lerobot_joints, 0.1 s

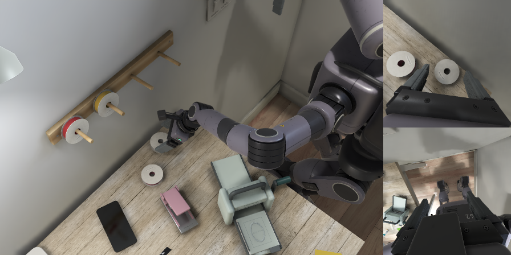R joints 150 -7 -110 61 -26 100 -117, 338 48 1107, 0 0 -100, 0 -100 0, 94. L joints -6 117 -18 115 -114 40 75, 428 525 803, 50 29 -82, 51 -86 1, 84. Torso joints 213. Camera -124 1039 2071, 34 -40 -85, -76 -65 1
{"right_j1.pos": 150.3, "right_j2.pos": -6.9, "right_j3.pos": -110.2, "right_j4.pos": 61.0, "right_j5.pos": -25.9, "right_j6.pos": 100.5, "right_j7.pos": -117.4, "right_grip.pos": 100, "left_j1.pos": -5.6, "left_j2.pos": 117.3, "left_j3.pos": -18.5, "left_j4.pos": 115.1, "left_j5.pos": -113.6, "left_j6.pos": 39.8, "left_j7.pos": 75.4, "left_grip.pos": 89, "t1.pos": 213.4}

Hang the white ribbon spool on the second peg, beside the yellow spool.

{"right_j1.pos": 150.3, "right_j2.pos": -6.9, "right_j3.pos": -110.2, "right_j4.pos": 60.9, "right_j5.pos": -25.9, "right_j6.pos": 100.5, "right_j7.pos": -117.4, "right_grip.pos": 100, "left_j1.pos": -8.9, "left_j2.pos": 114.6, "left_j3.pos": -16.2, "left_j4.pos": 112.9, "left_j5.pos": -115.8, "left_j6.pos": 39.7, "left_j7.pos": 75.5, "left_grip.pos": 87, "t1.pos": 213.4}
